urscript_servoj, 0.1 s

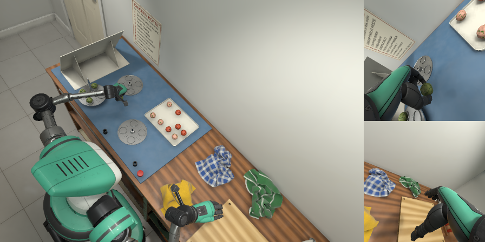R joints 107 98 -49 134 -101 98 -127, 378 -387 304, 21 -10 -97, 88 -41 24, 96, tips 15 -12 123, 21 106 124, 4 106 125, -13 107 122, -28 104 102. L joints 74 85 -59 116 54 -78 44, 501 435 91, -6 24 -97, -96 -28 -1, 18, tips 15 -23 124, 15 -69 125, 6 -45 63, -10 -43 56, -22 -42 51. Torso joints 205. Base. Camera 67 -382 1354, 42 31 -85, 74 -66 13
servoj([1.8617, 1.7172, -0.8606, 2.3363, -1.7702, 1.7068, -2.2152]) # right
rq_move(0) # right
set_thumb([0.015, -0.012, 0.123]) # right
set_index([0.021, 0.106, 0.124]) # right
set_middle([0.004, 0.106, 0.125]) # right
set_ring([-0.013, 0.107, 0.122]) # right
set_little([-0.028, 0.104, 0.102]) # right
servoj([1.2966, 1.4895, -1.0378, 2.0223, 0.9454, -1.3641, 0.7640]) # left
rq_move(206) # left
set_thumb([0.015, -0.023, 0.124]) # left
set_index([0.015, -0.069, 0.125]) # left
set_middle([0.006, -0.045, 0.063]) # left
set_ring([-0.010, -0.043, 0.056]) # left
set_little([-0.022, -0.042, 0.051]) # left
set_torso([0.205])
set_base([0.000, 0.000, 0.0000])

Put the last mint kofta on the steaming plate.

servoj([1.8615, 1.7169, -0.8607, 2.3363, -1.7713, 1.7069, -2.2152]) # right
servoj([1.2553, 1.6786, -1.0463, 2.0336, 1.0139, -1.2500, 0.7398]) # left
rq_move(247) # left
set_thumb([0.016, -0.035, 0.122]) # left
set_index([0.016, -0.058, 0.123]) # left
set_little([-0.021, -0.041, 0.052]) # left
set_base([0.000, 0.000, 0.0002])
